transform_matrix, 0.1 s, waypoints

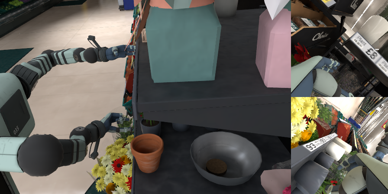R 477 67 86, 94 20 -26, -19 98 6, 29, tips 12 11 104, 12 68 105, 5 37 62, -8 34 55. L 489 269 304, 52 -84 14, -85 -52 -2, 81, tips 13 10 103, 18 -89 104, 3 -89 105, -11 -90 102. Camera 578 -722 648, -3 87 -49, 100 -1 -7
right matrix: -0.268 -0.194 0.944 0.477 0.009 0.979 0.204 0.067 -0.963 0.063 -0.261 0.086; gripper: 0.029; thumb: 0.012 0.011 0.104; index: 0.012 0.068 0.105; middle: 0.005 0.037 0.062; ring: -0.008 0.034 0.055
left matrix: -0.092 -0.851 0.517 0.489 0.108 -0.524 -0.845 0.269 0.990 -0.022 0.140 0.304; gripper: 0.081; thumb: 0.013 0.010 0.103; index: 0.018 -0.089 0.104; middle: 0.003 -0.089 0.105; ring: -0.011 -0.090 0.102

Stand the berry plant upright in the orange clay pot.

right matrix: -0.248 -0.222 0.943 0.478 -0.022 0.974 0.224 0.074 -0.968 0.035 -0.247 0.077; thumb: 0.013 0.011 0.104; index: 0.013 0.067 0.105
left matrix: -0.091 -0.852 0.516 0.489 0.108 -0.523 -0.845 0.269 0.990 -0.021 0.140 0.304
